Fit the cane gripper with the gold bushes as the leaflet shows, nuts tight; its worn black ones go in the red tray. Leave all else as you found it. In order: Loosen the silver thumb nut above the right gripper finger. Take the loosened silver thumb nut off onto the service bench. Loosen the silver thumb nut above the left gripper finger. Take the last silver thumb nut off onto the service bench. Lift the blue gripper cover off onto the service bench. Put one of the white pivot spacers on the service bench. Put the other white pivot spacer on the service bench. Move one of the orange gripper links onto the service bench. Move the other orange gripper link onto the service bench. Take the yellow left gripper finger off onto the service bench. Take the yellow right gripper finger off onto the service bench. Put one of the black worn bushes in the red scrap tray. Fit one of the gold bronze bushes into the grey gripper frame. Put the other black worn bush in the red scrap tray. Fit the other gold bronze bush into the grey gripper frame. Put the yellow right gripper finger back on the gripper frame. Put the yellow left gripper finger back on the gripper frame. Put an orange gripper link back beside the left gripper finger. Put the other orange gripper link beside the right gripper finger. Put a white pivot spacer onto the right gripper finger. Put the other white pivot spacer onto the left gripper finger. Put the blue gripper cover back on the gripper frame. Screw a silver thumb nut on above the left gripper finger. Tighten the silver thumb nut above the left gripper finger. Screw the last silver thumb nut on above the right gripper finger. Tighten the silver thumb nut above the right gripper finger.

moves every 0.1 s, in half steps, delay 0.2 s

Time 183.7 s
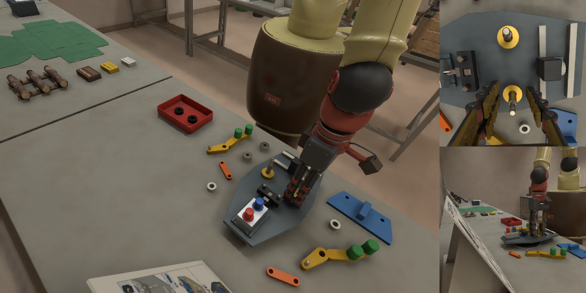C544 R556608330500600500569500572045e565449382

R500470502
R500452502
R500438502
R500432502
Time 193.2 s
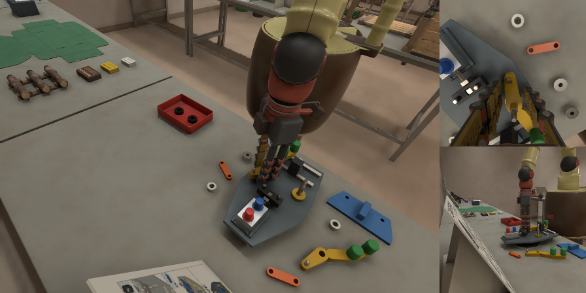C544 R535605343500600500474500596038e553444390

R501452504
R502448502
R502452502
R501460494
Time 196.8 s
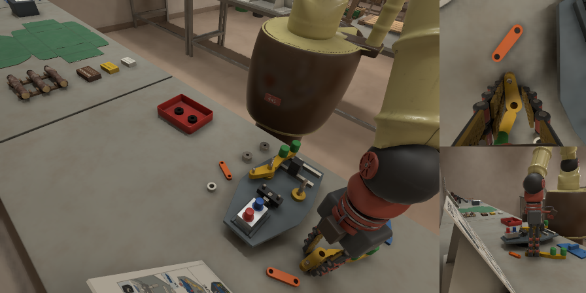C544 R560618296500600500462500593027e568469365

hold
hold
hold
R500492502
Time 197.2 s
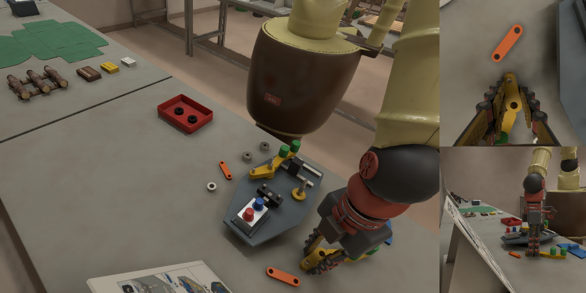C544 R560618296500600500462500593025e568469365

R499482504
R500460514500490500500
R498442526500480500500
R494432538500474500500
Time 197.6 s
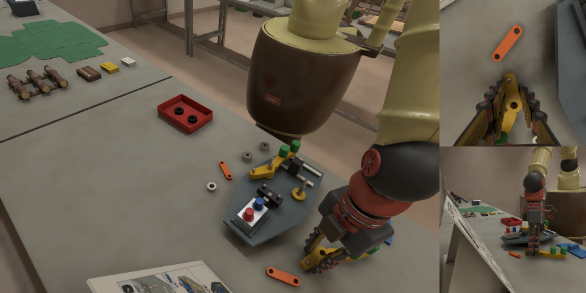C544 R559616296500600500461500592025e568468365

R493434543500470498500
R493442543500466498500
R493448545502466500500
R493452545502466500500
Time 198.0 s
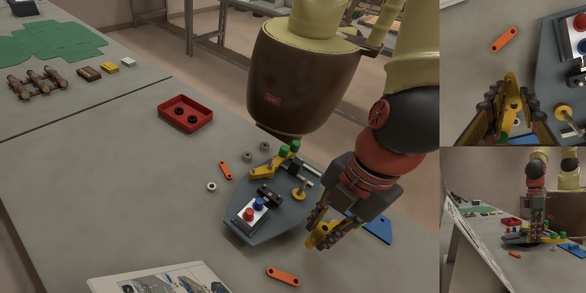C544 R558602304500600499443501582025e568456373

R493454545502466500500
R493456545502466500500
R493460545502468500500
R493468543502468498500
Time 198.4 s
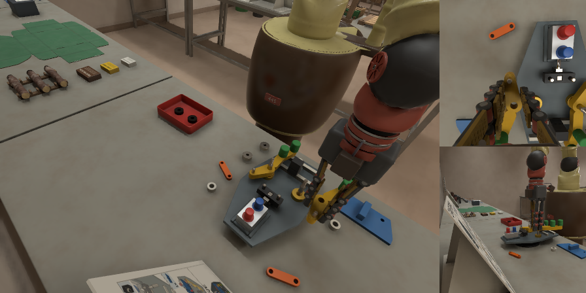C544 R557593314499600499424500564025e567445381

R493474541502468498500
R495484532500476500500
R496494524500484500500
R499506516502490500500
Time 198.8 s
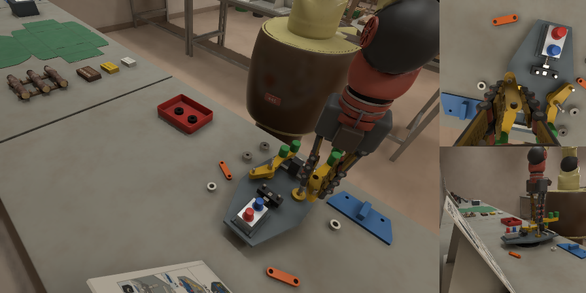C544 R555587322500600499410500544025e567438389

R498512512502492500500
R499508506
R499500504
hold
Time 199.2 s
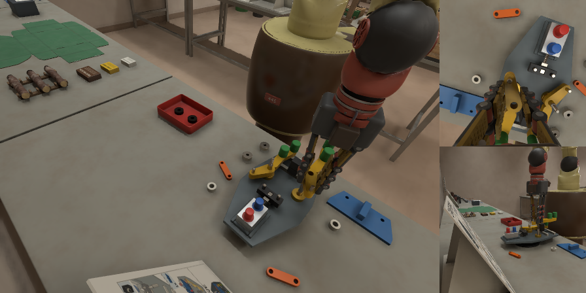C544 R555590325500600500407500537025e567438389

hold
hold
R500500502500500498500
R500504502
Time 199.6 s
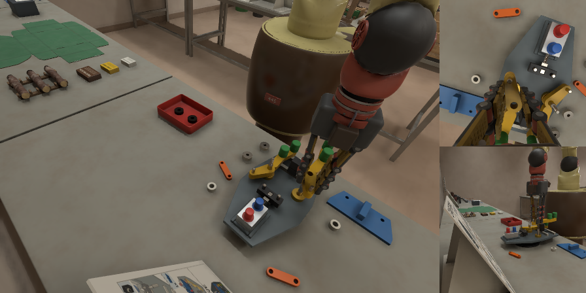C544 R555590325500600500407500537025e567438389

R499510504
R499512504
R499520504
R500526502
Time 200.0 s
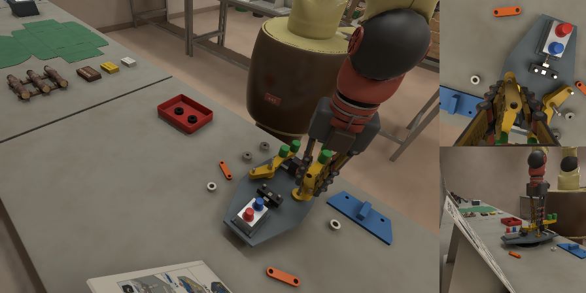C544 R555592325500600500407500537025e566439388

R499532504
R500530502
R501530504
R499528504
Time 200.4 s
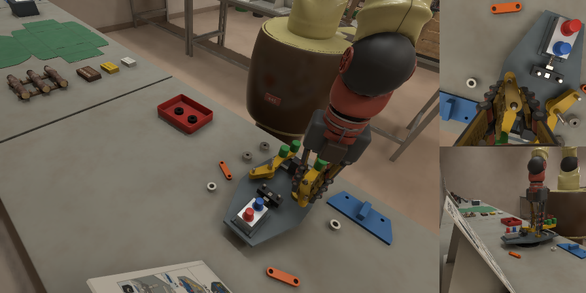C544 R555599325500600500407500537025e566443385

R499520504
R500510502
hold
hold
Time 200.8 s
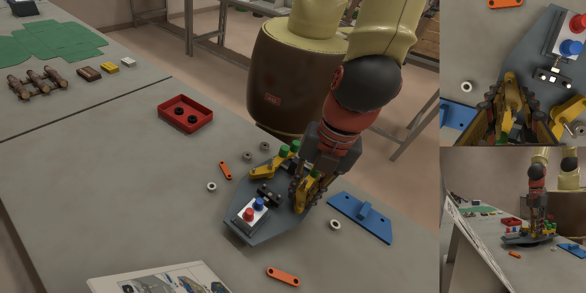C544 R555605325500600500407500537025e565448382

R500502502500500500514
R500502502500500500513
hold
hold
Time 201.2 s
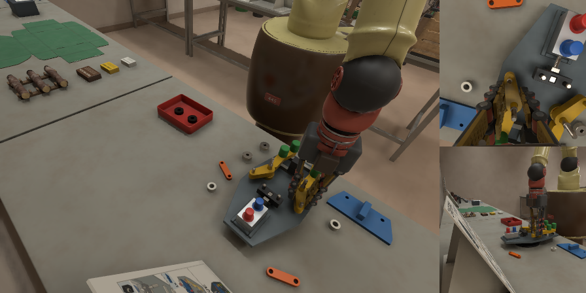C544 R555605325500600500407500537025e565448382

hold
R501494504
hold
hold
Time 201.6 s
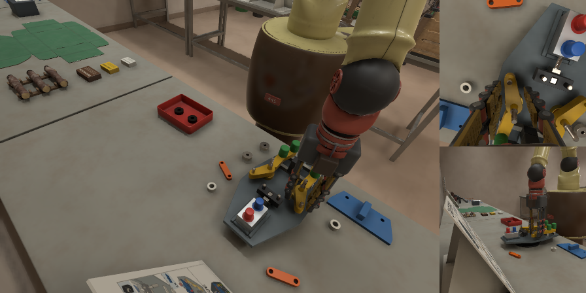C544 R555606325500600500407500537038e565449381

hold
R500484502
R500472502
R500458502
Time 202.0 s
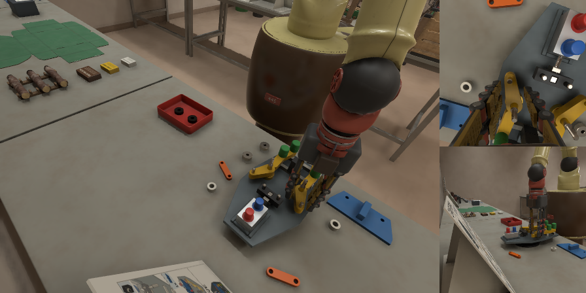C544 R555605325500600500407500537038e565448381

R499452504
R500446502
R500450502
R498464498500506500500
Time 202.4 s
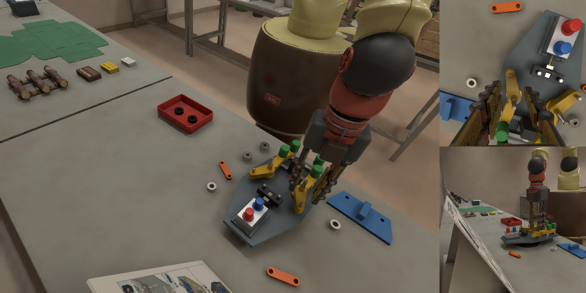C544 R555597325500600500407500537038e566443385

R495482493500512500500
R492492485500520500500
R490498476500530500491
R488502472500536500500
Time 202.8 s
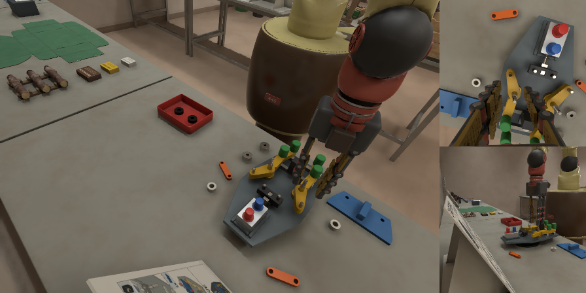C544 R554591323500600499410500543038e566439388

R488506472500536500500
R488508472500538500500
R488510472500538500500
R487510469498538500500
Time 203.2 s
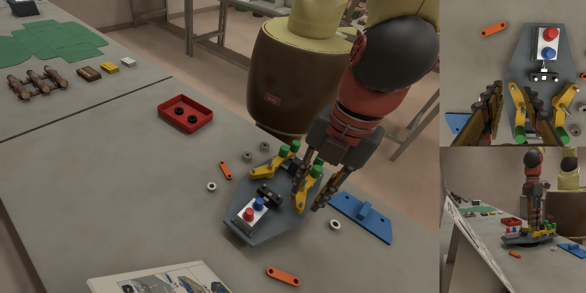C544 R552592317500600500424500565031e565443385

R487512469498538500500
R488514472498536500500
R488514472498536500500
R489512470500538500500
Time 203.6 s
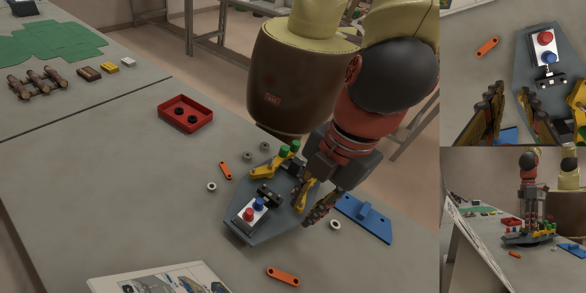C544 R549595310500600500446500584029e563448380

R489514470500538500500
R489516470498536502500
R488516472498536502500
R488516472498538500500
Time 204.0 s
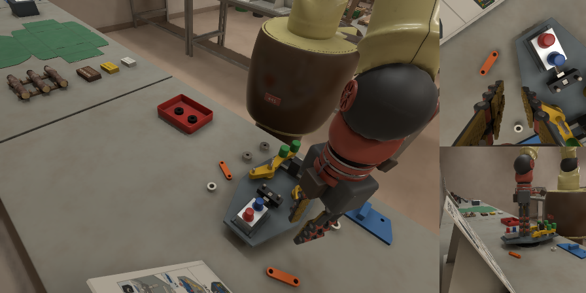C544 R547599302500600500472500596029e562454374

R486518471498538500500
R487520469500538500500
R489520470500536500500
R488524472498536500500
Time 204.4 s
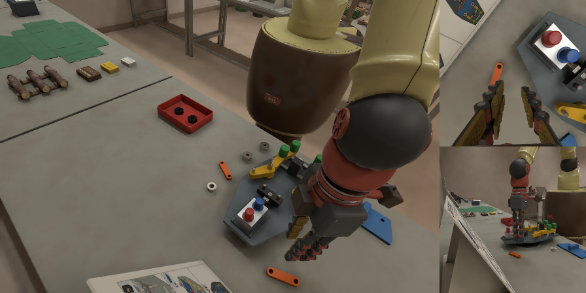C544 R544604295500600500500500600029e560460370

R488524472498536500500
R491526480498528500500
R494524487498520502500
R497512495
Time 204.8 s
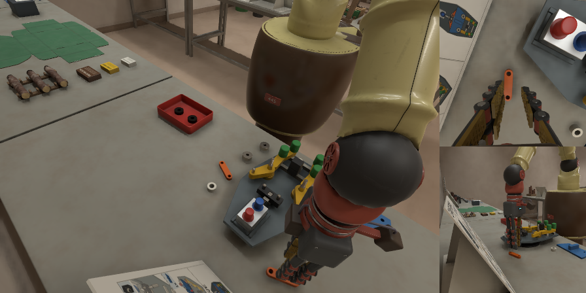C544 R542610289501600501527499596029e558469365

hold
hold
R500496502500500500500
hold
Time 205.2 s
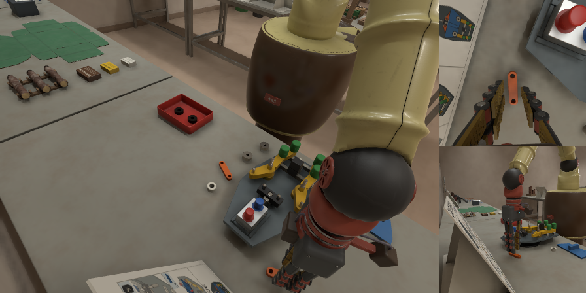C544 R541613287500600500533500595029e558472363

hold
R501512504
R501524504500502500500
R501520504
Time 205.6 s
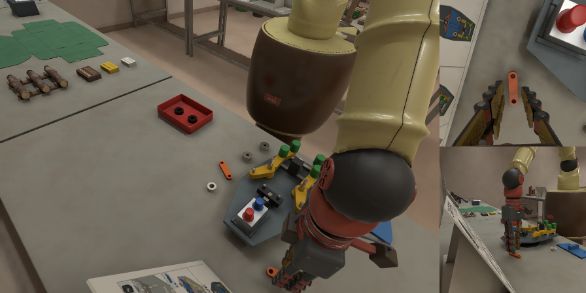C544 R541613287500600500533500595029e558472363

hold
R499500504498500500500
R501502504498500500479
R499502504
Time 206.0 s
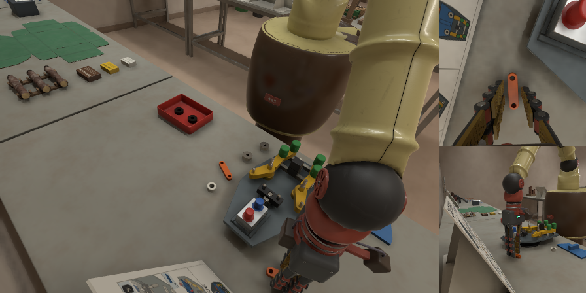C544 R541617287500600500533500594029e558475362

R500498502
hold
hold
hold
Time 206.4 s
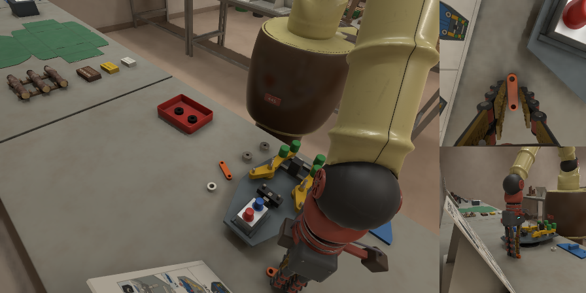C544 R541618287500600500533500594020e558476362

hold
hold
hold
hold
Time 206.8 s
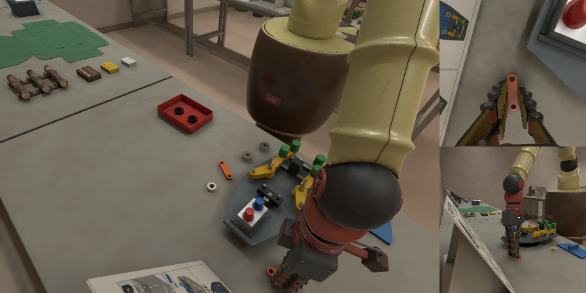C544 R541618287500600500533500594017e558476362

R499492504
R501482506
R503460519
R506440535
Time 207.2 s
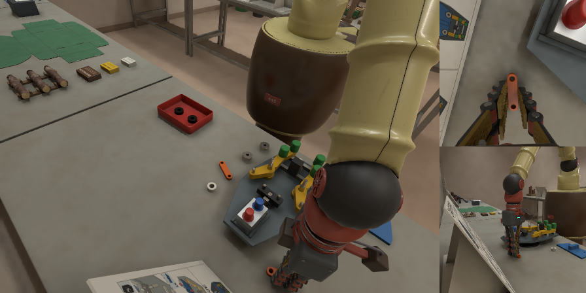C544 R541617287500600500533500594017e558475362

R509430556
R512432573
R515440583502498498500
R516448588
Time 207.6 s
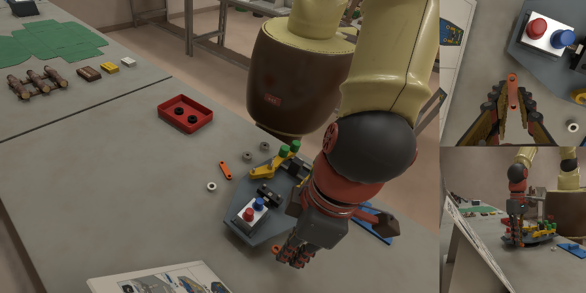C544 R543606296500600498533502594017e559464368

R514460587
R513470579
R509488558
R504500535502498500500
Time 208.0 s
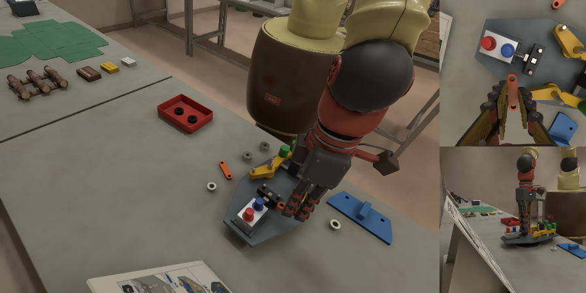C544 R546596314500600499533501595017e561448380

R501504516
hold
hold
hold
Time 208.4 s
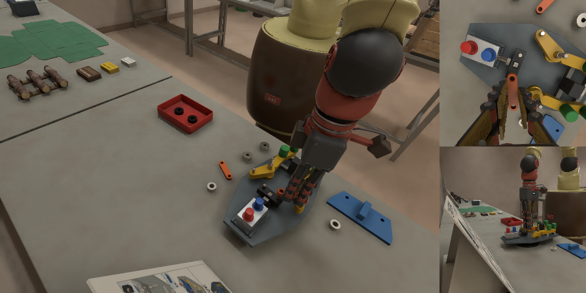C544 R547596320500600500532500595017e562445384

hold
hold
R500498502
R500502502
R500508502
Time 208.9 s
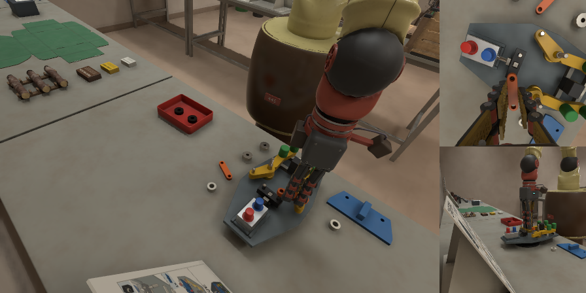C544 R547596321500600500532500595017e562444384

R500512502
R500512502
R502512502
R502510502
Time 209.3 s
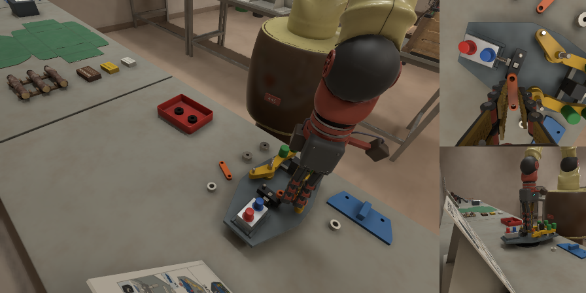C544 R547598320500600500532500595017e561446383

R499506504
R499502504
hold
hold
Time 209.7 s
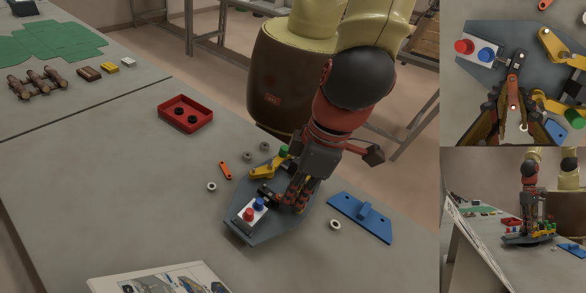C544 R547601320500600500532500595017e561448382

R499498504500500500515
R499498504500500500512
hold
hold
hold
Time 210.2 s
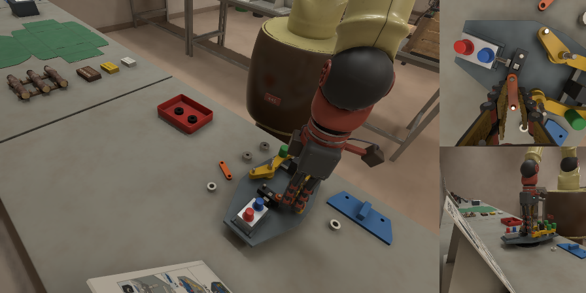C544 R547601320500600500532500595019e561448382

hold
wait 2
R500480502
R497464504500502500500
R485460516500510500500
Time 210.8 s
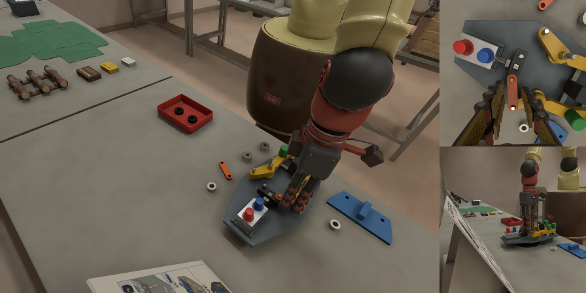C544 R547601320500600500532500595029e561448382

R472468532500520500500
R460476544500528500500
R454482547500532500500
R453488551500534500500
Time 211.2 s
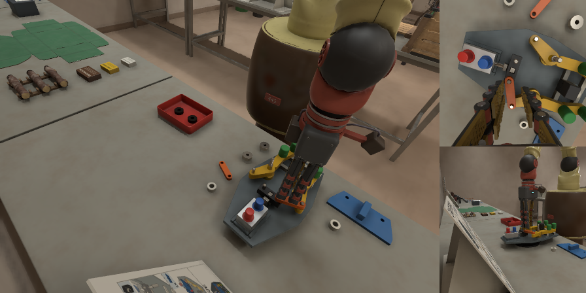C544 R544595324500600500539500592029e560443386

R453492551500534500500
R453494551500534500500
R451500551502534500500
R451506551502534500500
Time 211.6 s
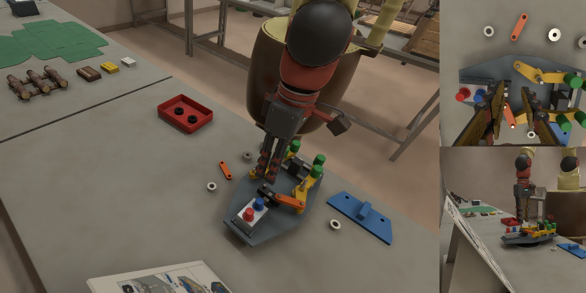C544 R534592334500600499561500579029e555439393

R453514551500534500500
R453524551500534502500
R453536551502534502500
R460556544502530500500
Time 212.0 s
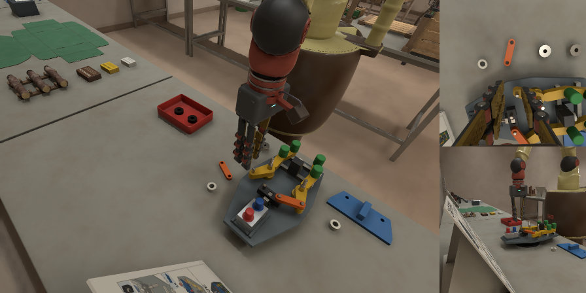C544 R523594344501600499579500561029e549438397

R468570535500524500500
R480564521500514502500
R492546511
R499522504
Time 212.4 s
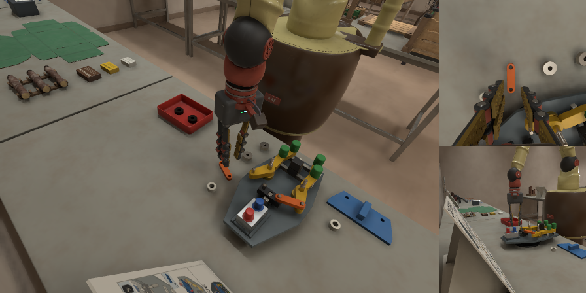C544 R515606353501600500591499542029e540445396

hold
R500496502
hold
R500500502
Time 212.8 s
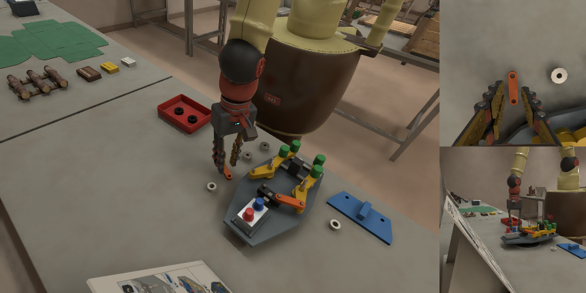C544 R513613354500600500592500540029e538450393

R502512502500502500500
R503524505
R501518504
R500504502
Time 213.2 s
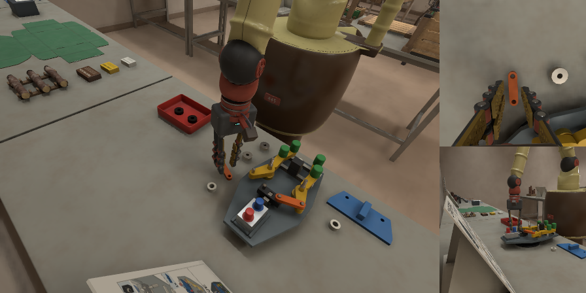C544 R514614354500600500592500540029e538451393

R500500502
R502504502498500500479
hold
R500498502500500500500
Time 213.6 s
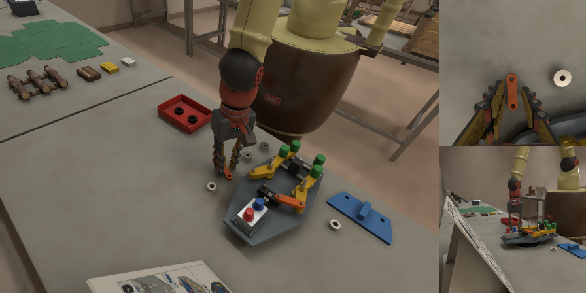C544 R514617354500600500592500539029e537453392

hold
hold
hold
hold
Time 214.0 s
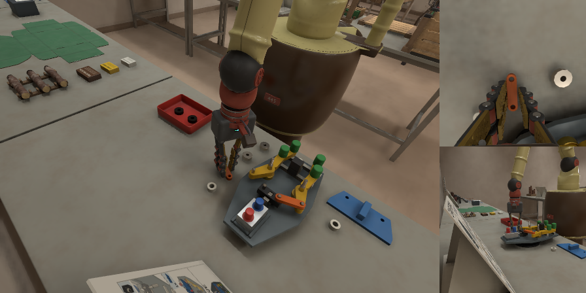C544 R514618354500600500592500539017e537454391

hold
hold
hold
R500492502
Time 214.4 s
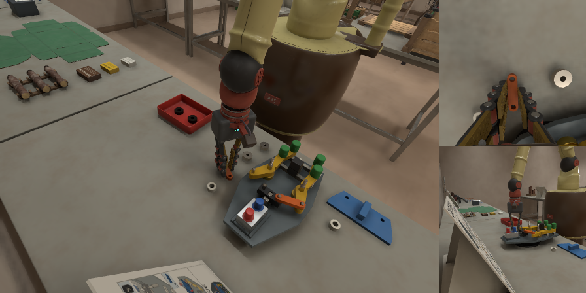C544 R514618354500600500592500539017e537454391

R500482502
R500460500
R505436497
R514420488
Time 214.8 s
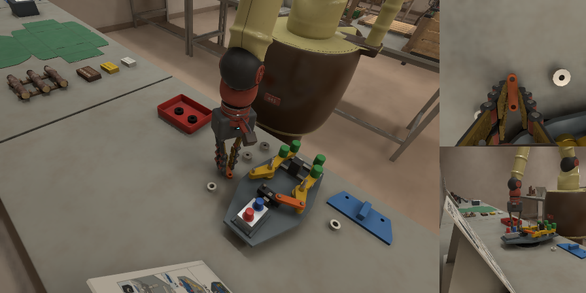C544 R514616354500600500592500539017e537453392

R524416478
R536426463
R545442451
R552468442
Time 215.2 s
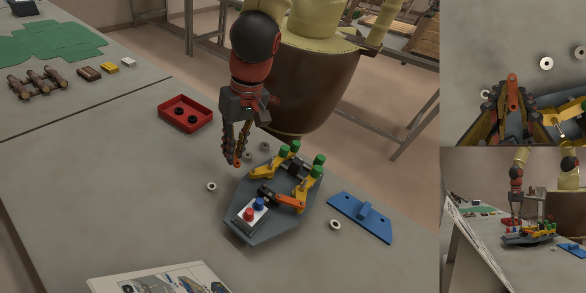C544 R518599350499600499592501539017e544442397

R554488440500498498500
R544504456
R527510474
R512508490
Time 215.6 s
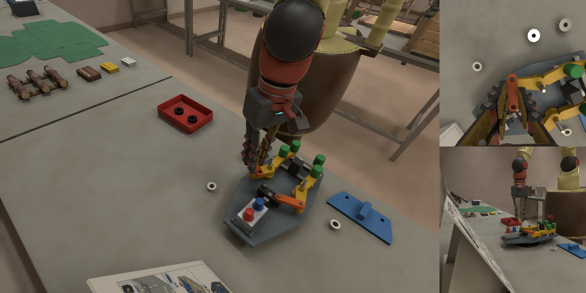C544 R529594338500600501592500540017e552439394

hold
hold
hold
R500500500
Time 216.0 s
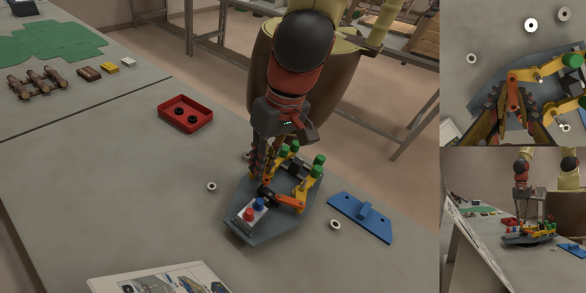C544 R531596335500600500592500540017e553441392

R498504498
R498508500
R500512502
R499514504
